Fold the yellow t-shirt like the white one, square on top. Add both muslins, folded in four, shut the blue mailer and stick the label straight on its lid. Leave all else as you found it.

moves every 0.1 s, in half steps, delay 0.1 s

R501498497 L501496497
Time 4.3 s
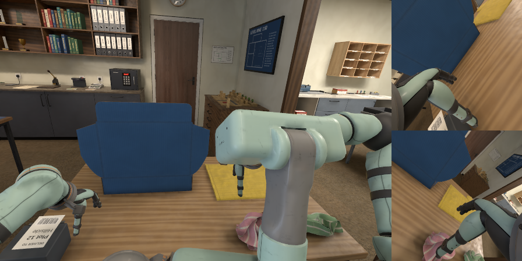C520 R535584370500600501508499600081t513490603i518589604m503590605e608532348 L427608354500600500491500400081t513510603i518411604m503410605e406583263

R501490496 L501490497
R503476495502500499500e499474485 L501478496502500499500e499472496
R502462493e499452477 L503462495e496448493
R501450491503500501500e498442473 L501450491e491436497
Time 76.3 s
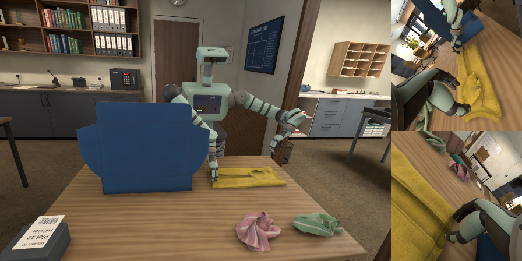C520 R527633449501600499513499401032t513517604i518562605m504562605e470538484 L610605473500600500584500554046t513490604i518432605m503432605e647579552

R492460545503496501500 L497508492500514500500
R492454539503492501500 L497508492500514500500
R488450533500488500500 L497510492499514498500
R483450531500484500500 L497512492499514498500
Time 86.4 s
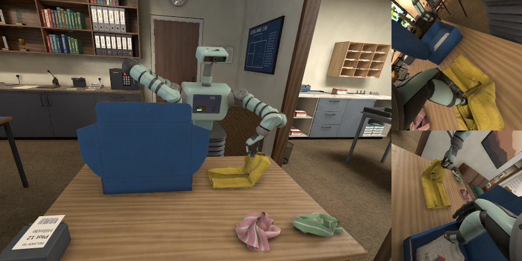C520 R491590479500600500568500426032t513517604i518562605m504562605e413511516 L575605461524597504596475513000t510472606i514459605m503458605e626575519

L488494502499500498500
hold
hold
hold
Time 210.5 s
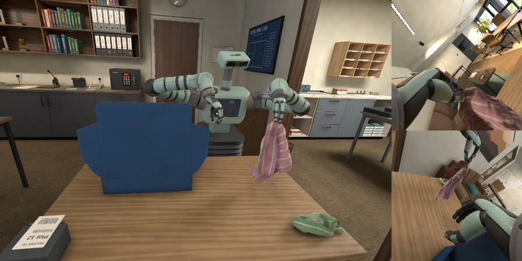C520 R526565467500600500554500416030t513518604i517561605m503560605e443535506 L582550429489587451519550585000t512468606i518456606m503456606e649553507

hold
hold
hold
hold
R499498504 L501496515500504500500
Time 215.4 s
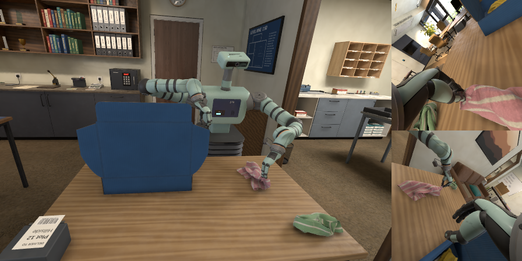C520 R514574476500600500560500420030t513518604i517561605m503560605e431537522 L584619433495600496566506575000t512468606i518456606m503456606e647581510

R496500508 L505522458503494497500
R496500508 L505522458503494497500
R496500506500498500500 L505520458503494495500
R497500505 L506516466501494496500
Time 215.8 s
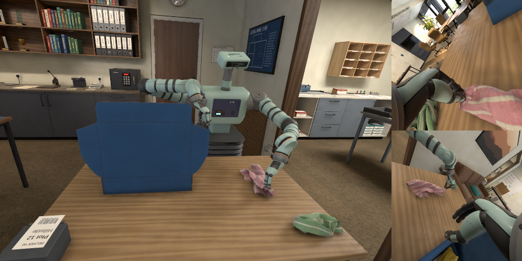C520 R513574477500600500560500420030t513518604i517561605m503560605e430536523 L585625423498600499563502578000t512468606i518456606m503456606e638581506

R497500505 L505510477501496497500
L503504489
hold
hold
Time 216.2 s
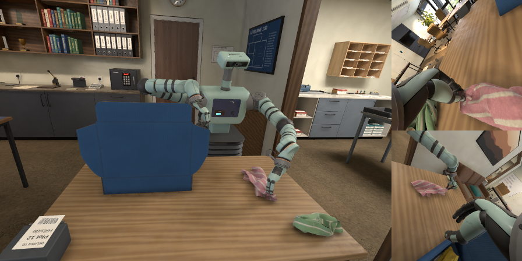C520 R512575478501600500561500421030t513518604i517561605m503560605e429536525 L585627418499600501561500579000t512468606i518456606m503456606e630580503

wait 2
Rt500504500i500497500m500498500 L501496504t502483493i499509496m501502497
Rt500501500i500499500m500499500 Lt501501498i500494499m501491499
Rt500504500i500497500m500498500 Lt500513499i500484500m501484500
Rt500499500i500501500m500501500 Lt500516499i500481500m500485500
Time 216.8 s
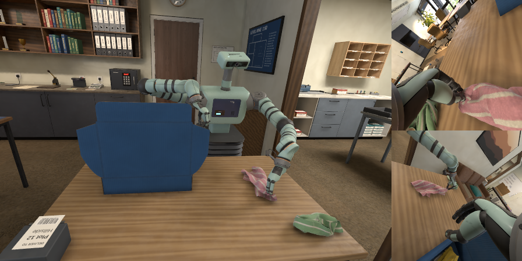C520 R512575478501600500561500421027t513520604i517559605m503559605e429536525 L585627418500600500561500579002t513468605i518454606m503452605e630580503

Li500486499m500488500
Ri500501500m500501500 Li500494499m500495499
Lt500503500i500499500m500498500
hold
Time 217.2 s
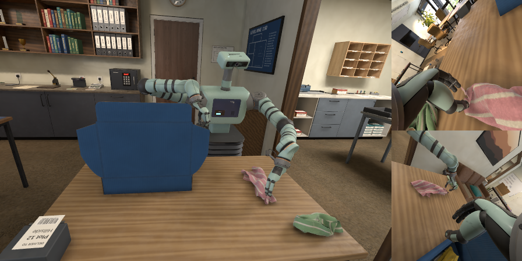C520 R512575478501600500561500421028t513520604i517560605m503560605e429536525 L585627418500600500561500579033t512483604i518438605m503438605e630580503

Li500501500
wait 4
R503498503 L501494504
R509502501500498500500 L505488503
R516506499500494500500 L507480502497500499500
R525512494500490500500 L509470501
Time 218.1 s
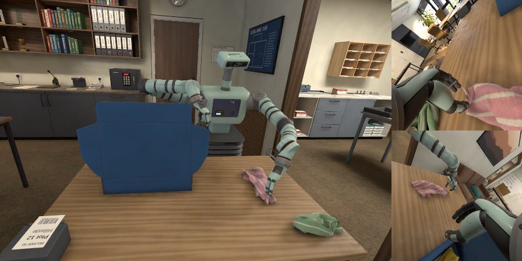C520 R513576478501600500562500421028t513519604i517560605m503560605e429537524 L586626418500600500561500579033t512484605i518439605m503438605e630579503

R533516491498486501500 L509460503
R535518492498484501500 L508454506
R534520493500486500500 L509450508
R534520493500486500500 L507450508
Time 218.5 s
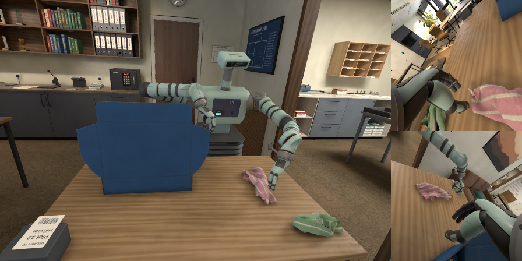C520 R520580475500600500570500428028t513519604i517560605m503560605e433540516 L587618418500600499561500579033t512484605i518439605m503438605e633576503

R533518491498486501500 L507454508
R533520491500486500500 L507462508
R533520491499486498500 L508470510
R530522490499484498500 L509478510
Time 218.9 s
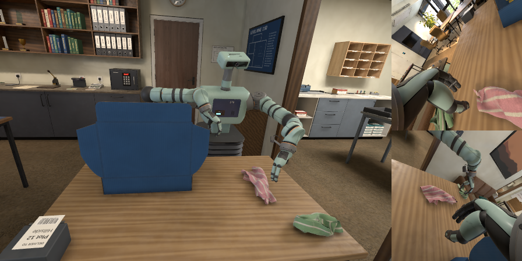C520 R527585473500600500577500436028t513519604i517560605m503560605e437545509 L589609419500600499561501579033t512484605i518439605m503438605e636572503

R528522491498484501500 L510484511500502500500
R531520492498486501500 L511488513
R531520492500486500500 L512490517500502500500
R528522491500486500500 L513490521
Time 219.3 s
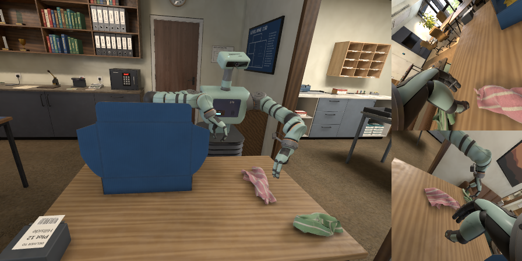C520 R534590470500600500584500446028t513519604i517560605m503560605e442550503 L591606421500600499562500579033t512484605i518439605m503438605e639571504

R528524491498486501500 L512490523500502500500
R528524491498486501500 L513490525
R527522491499486498500 L512490530503504501500
R527524491499488498500 L513490534
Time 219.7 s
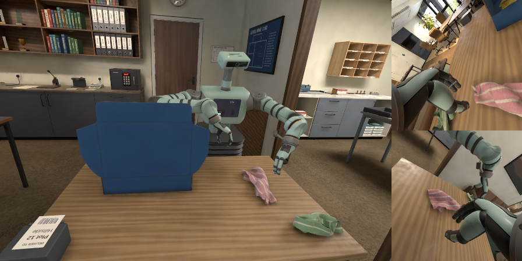C520 R540596468500600500589500455028t513519604i517560605m503560605e447556498 L594605426500600499563501578033t512484605i518439605m503438605e645571506

R527524491500488500500 L514492535500502500500
R526524489500488500500 L514494537500502500500
R526526489500488500500 L515494539
R524526490498488501500 L514494542500502500500
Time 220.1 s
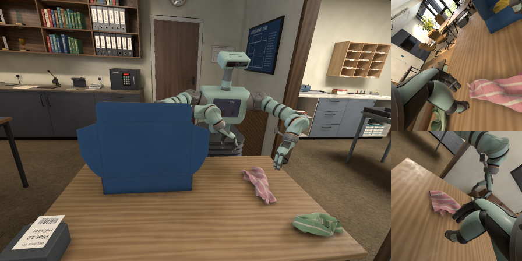C520 R546602465500600500593500464028t513519604i517560605m503560605e453561494 L597604434500600499564500577033t512484605i518439605m503438605e652572511

R524526490497488499500 L514492544500504500500
R524526490499488498500 L515494546
R524526490500488500500 L516494547
R524528490500488500500 L517494551502502499500
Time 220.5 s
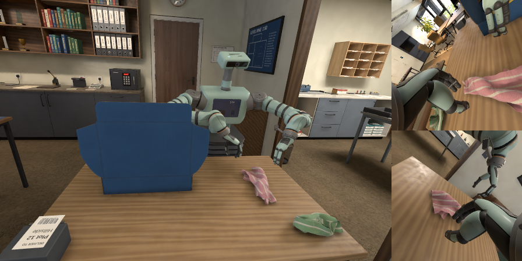C520 R551609462500600500596500473028t513519604i517560605m503560605e458567491 L600603443500600499565501576033t512484605i518439605m503438605e660572516

R522528489500488500500 L518496553502504499500
R522528489498488501500 L518496553
R520526491497488499500 L518496553501502502500
R516522492499490498500 L514496544501502502500
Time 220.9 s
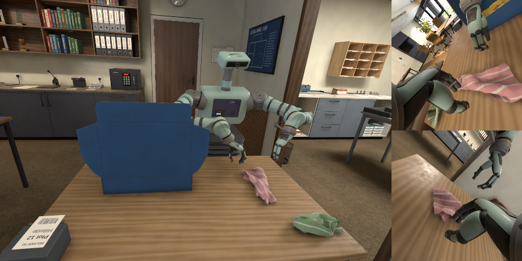C520 R557616460500600500598500482028t513519604i517560605m503560605e465572489 L604603454500600499567500575033t512484605i518439605m503438605e667571524

R511516494500492500500 L509498533502502499500
L504498518
R501500502
hold
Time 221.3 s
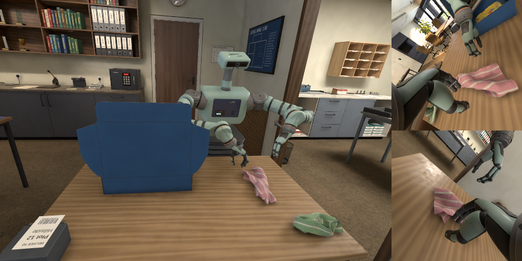C520 R559619458500600500599500487028t513519604i517560605m503560605e468575488 L606603460500600500567500574033t512484605i518439605m503438605e672570529

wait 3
R498496501
R496496501 L498498501
hold
hold
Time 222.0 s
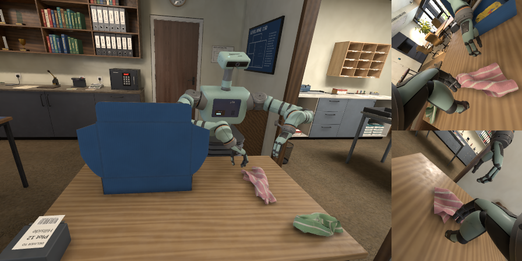C520 R558619458500600500599500487028t513519604i517560605m503560605e468575489 L606603460500600500567500574033t512484605i518439605m503438605e672570529

hold
R499506498500494500500t500502500i500499500m500499500
R502516493500490500500t501507499i500495499m500497499
R503524489499484498500t500502500i500498500m500499500
R504530486499478498500t500499500i501500500
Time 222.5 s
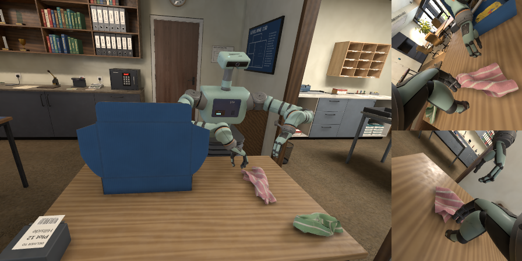C520 R559621457500600500600500491025t513521604i517558605m503559605e469576489 L606603460500600500567500574033t512484605i518439605m503438605e672570529

R504532488500476500500i500502501
R508530491500476500500
R509528495498478501500 L499496503
R510528499498482501500
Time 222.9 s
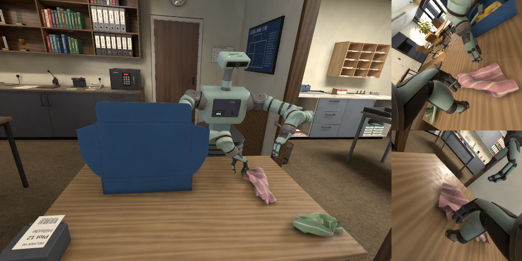C520 R560628454500600501600500508026t513521604i518559606m503559605e475581488 L606603460500600500567500574033t512484605i518439605m503438605e672570529

R516526503
R521522506500498500500
R521518506
R514512504
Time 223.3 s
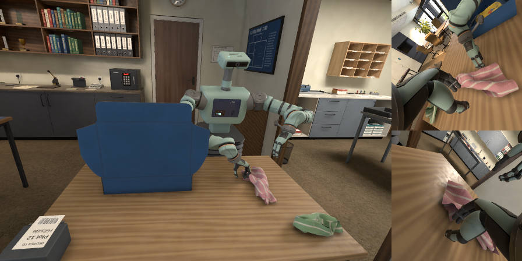C520 R564635454500600500599500517026t513520604i517559606m503559605e481585488 L606603460500600500567500574033t512484605i518439605m503438605e672570529

R507504502
hold
hold
hold
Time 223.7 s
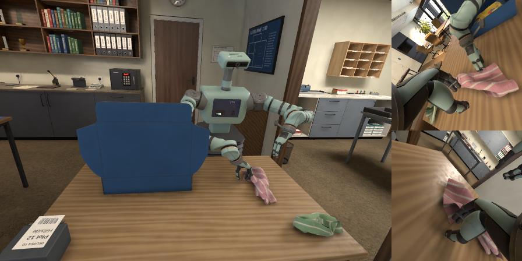C520 R566637454500600500599500516026t513520604i517559606m503559605e483586488 L606603460500600500567500574033t512484605i518439605m503438605e672570529

R498496507
R499498511
R501498510
R501498508
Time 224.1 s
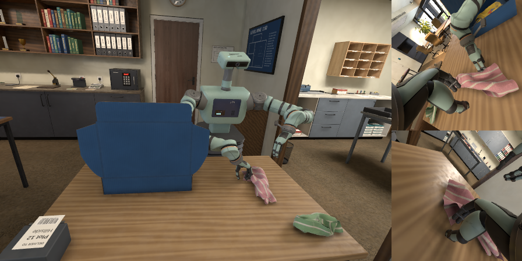C520 R566637456500600500599500516026t513520604i517559606m503559605e482586489 L606603460500600500567500574033t512484605i518439605m503438605e672570529

hold
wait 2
R499498503
R499500503
R499502503
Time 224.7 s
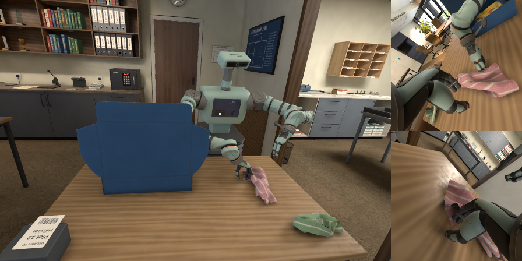C520 R566637456500600500599500516026t513520604i517559606m503559605e482587489 L606603460500600500567500574033t512484605i518439605m503438605e672570529

R499504503
R499504503
R497504503498498501500
hold
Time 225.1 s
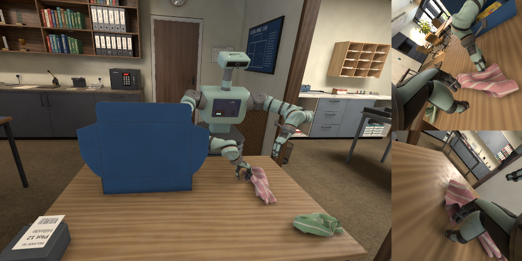C520 R566638456500600500599500516026t513520604i517558606m503559605e482587489 L606603460500600500567500574033t512484605i518439605m503438605e672570529

R498504501500500500500i501500500
hold
hold
Rt500502501i500497500m500497500
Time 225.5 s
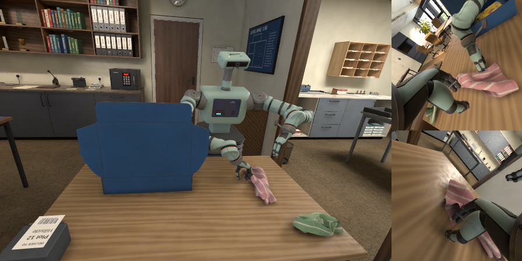C520 R567638456501600500599499517026t513520604i518558605m503558605e482587489 L606603460500600500567500574033t512484605i518439605m503438605e672570529

R499504503t500504500i500495500m500495500
R501502504t500504500
Rt500506500i500495500m500495500
R501502504i500495500m500495500
R503502503t500504500i500495500m500495500
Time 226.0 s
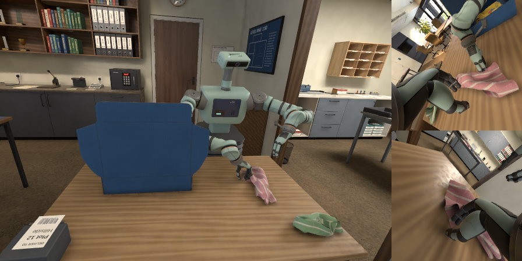C520 R567638456501600500599499517018t513523604i518554605m504553605e483587489 L606603460500600500567500574033t512484605i518439605m503438605e672570529

Rt500505500i500495500m500495500
R501504502t500506500i500495500m500495500
R503504501t500506500i500495500m500495500
R503504501t500507500i500494500m500495500
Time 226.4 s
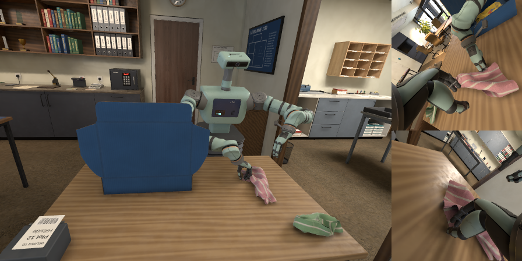C520 R568638457501600500599500517009t513527605i518548606m504548605e483587489 L606603460500600500567500574033t512484605i518439605m503438605e672570529

R503504503t500508499i500494499m500495500
Rt500509499i500493499m500495500
Rt500509499i500494498m500495500
Rt500509499m500496500
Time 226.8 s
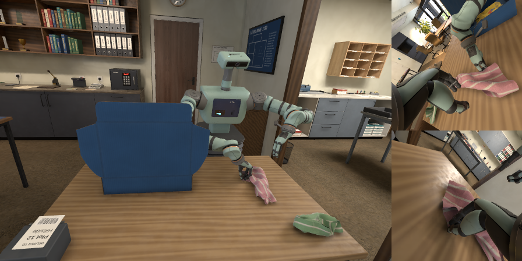C520 R568637457500600500599500517000t512531606i518542605m503542606e484587489 L606603460500600500567500574033t512484605i518439605m503438605e671570529

Rt500509499i500499500m500498500
R498504501t501514496i499495498m500496498
Rt502523492i498489495m501493496
Rt503528489i497485492m501491495
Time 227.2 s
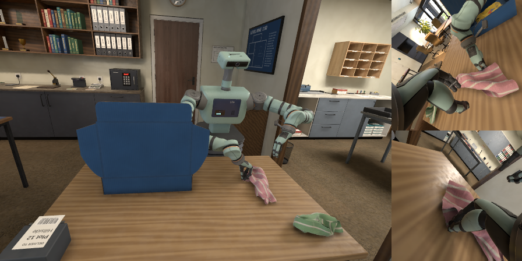C520 R569637457500600500599500517000t512533606i518540605m503539606e484587489 L606603460500600500567500574033t512484605i518439605m503438605e672570529

hold
Ri497486493
Rt503523490
R496500501
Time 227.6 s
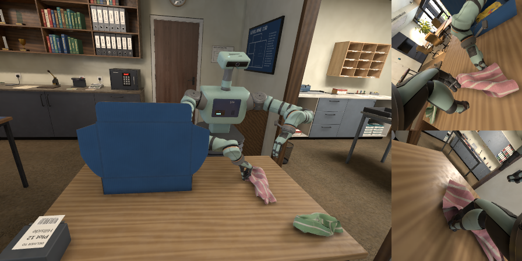C520 R568638457500600500599500517000t512538605i519540605m504537605e484587489 L606603460500600500567500574033t512484605i518439605m503438605e672570529

R484492501500504500500
R470482499500508500500
R465466501499512498500
R466450505501514497500
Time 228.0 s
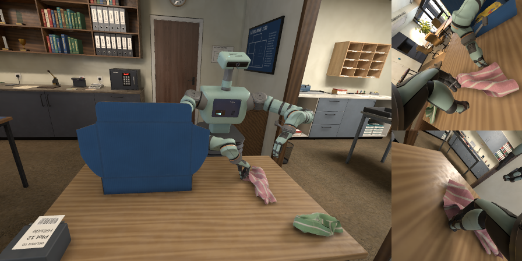C520 R565635456500600500599500513000t512538605i518540605m504537605e480586489 L606603460500600500567500574033t512484605i518439605m503438605e672570529

R475438508501514496500
R484432509500512494500t501499499i499501500m499504500
R488428508501512491500
R490424509501512491500i499501500
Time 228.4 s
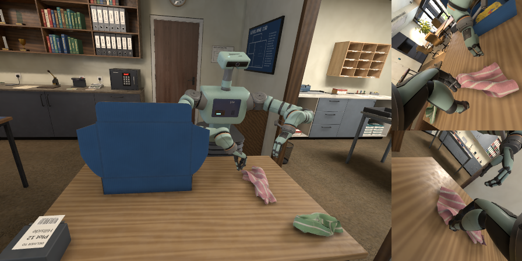C520 R560622458504600499600496503000t512537605i518542605m504539605e471580489 L606603460500600500567500574033t512484605i518439605m503438605e672570529

R494424508499512492500t501508497i499495498m500500499
R496426508499512492500t501509497i499494498
R498426507499510492500t501505499i500496499m501500500
R498428507499510490500t501503499i500497499m500500501
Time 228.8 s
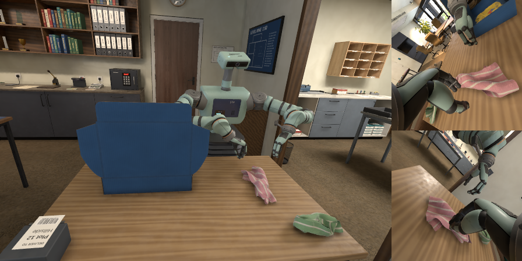C520 R559606459511599498599489493000t512537604i518543606m503540604e465573489 L606603460500600500567500574033t512484605i518439605m503438605e672570529

R498428507499510490500i500497499m500500501
R498428507499508490500t500501499i500499499m500501500
R497430505499508490500m500501500
R497428505497510491500
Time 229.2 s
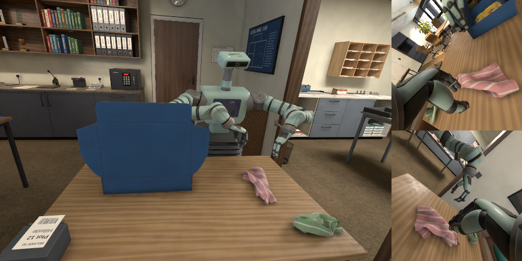C520 R559590460518598496597481486000t512535605i518541605m503541605e462566490 L606603460500600500567500574033t512484605i518439605m503438605e672570529

R498428507497510491500t501504499
R500426506498510488500m500499500
R502428506498510488500
R502428506497510491500t501503499m500499500
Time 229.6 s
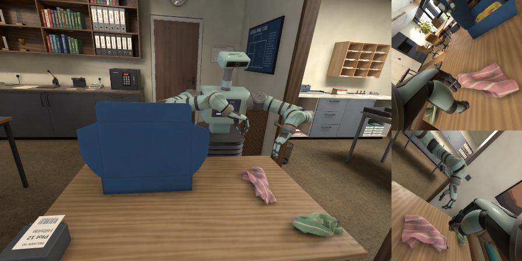C520 R559575460526596493594473479000t512535605i518541605m503541605e459559490 L606603460500600500567500574033t512484605i518439605m503438605e672570529

R502428506497510491500t500503499m500501500
R502428506499510490500i501502500
R504428505499510490500m500501500
R504428505497510491500m500499500
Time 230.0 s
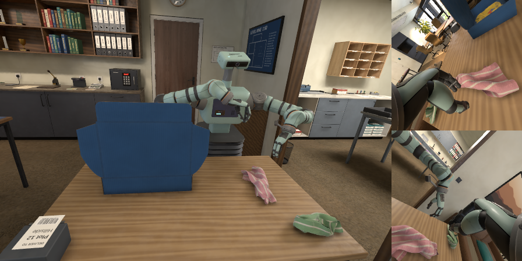C520 R560559461532594489590466472000t511535605i518541605m503541605e458552491 L606603460500600500567500574033t512484605i518439605m503438605e672570529

R506428506497510491500m500499500
R506430506499510490500t500502499
R506442504499508490500
R503458503498504494500
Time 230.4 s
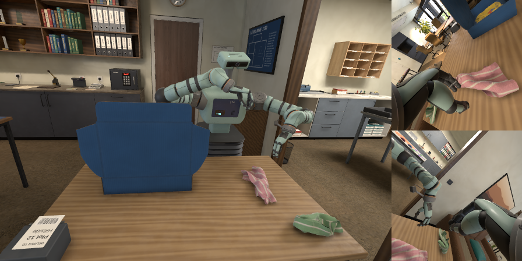C520 R562544462537592485585460466000t511534605i519541605m503541605e460544491 L606603460500600500567500574033t512484605i518439605m503438605e672570529

R501476504499502496500t500503499
hold
hold
hold
hold
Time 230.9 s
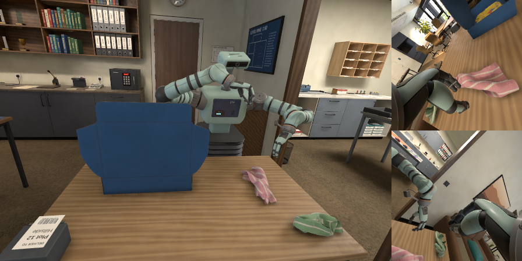C520 R562541462539590484584457465000t511534604i519541605m503541605e460542491 L606603460500600500567500574033t512484605i518439605m503438605e672570529

hold
R499500503
hold
hold
Ri500501500
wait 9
Ri500502501
hold
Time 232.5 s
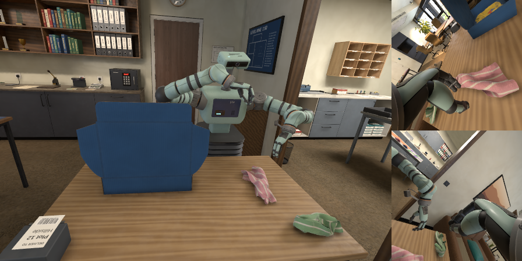C520 R562541462539590484584457465000t511534604i518540605m503541605e460542491 L606603460500600500567500574033t512484605i518439605m503438605e672570529

hold
Rt500503499
Rt500504498i500499499
hold
hold
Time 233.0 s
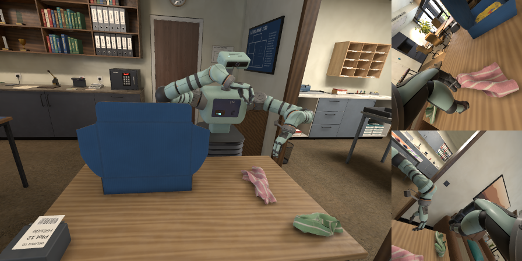C520 R562541462539590484584457465000t511535604i518542605m503541605e460542491 L606603460500600500567500574033t512484605i518439605m503438605e672570529

hold
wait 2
R496512501499496504500t500502499i501503500m500501500
R496532501500490506500t500492501i502512503m500510501
R494550500501486508500t500482500i501520502m500515501
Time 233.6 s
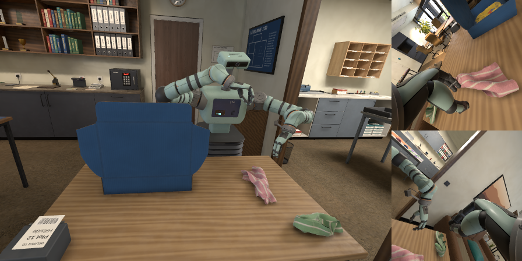C520 R562542462538591484585459466000t511535604i518540605m503541605e460543491 L606603460500600500567500574033t512484605i518439605m503438605e672570529

R491564499499482511500t500480500i501524501m500517500
R493572498500478513500i500514499m500514500
R495572497501478515500i499508498
R494570496501480515500t501498500m500505500
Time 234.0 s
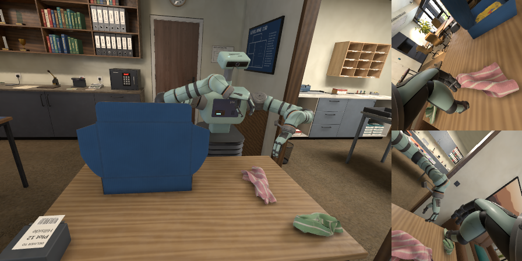C520 R561556461533594489591465478030t511517604i520561607m503558605e460550490 L606603460500600500567500574033t512484605i518439605m503438605e672570529

R495570497500480513500
R495570497500480513500i499500500
R497570497500480513500
R498570494500480513500
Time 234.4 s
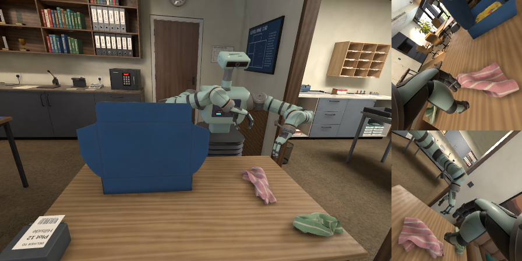C520 R559572460525597494597475493036t512515604i519564605m503563605e462559489 L606603460500600500567500574033t512484605i518439605m503438605e672570529

R501570496500480513500t501501501
R501570496500480513500
R499570496501480515500
R499568496500480513500
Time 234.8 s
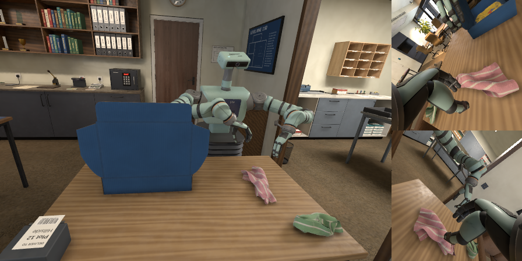C520 R559589459516599497598484508035t512515605i518563606m503563605e466566488 L606603460500600500567500574033t512484605i518439605m503438605e672570529

R501570496500480513500
R501570496500480513500
R501568496500480513500
R503568495499480511500
